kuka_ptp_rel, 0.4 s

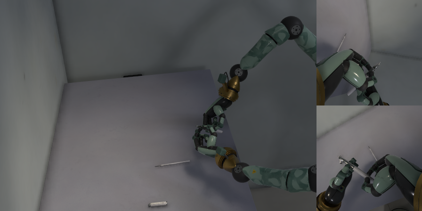R joints 142 1 15 91 31 -18 47, 507 -20 132, 14 84 -52, 69 -46 -57, 0, tips 14 29 91, 16 45 92, 5 38 52. L joints 74 29 92 67 -156 29 -160, 542 -7 166, 5 -81 58, -72 38 58, 0, tips 15 -30 90, 16 -44 92, 6 -38 53. Torso joints 525. Camera 686 1321 1022, -1 -87 -50, -100 6 -8

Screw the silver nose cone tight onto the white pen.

R: PTP_REL {A1 0.06, A2 -0.02, A3 -0.02, A4 0.00, A5 0.00, A6 -0.05, A7 0.03}
R: GRIP(0.0)
L: PTP_REL {A1 0.46, A2 -0.71, A3 -1.46, A4 -1.71, A5 2.41, A6 2.40, A7 -1.51}
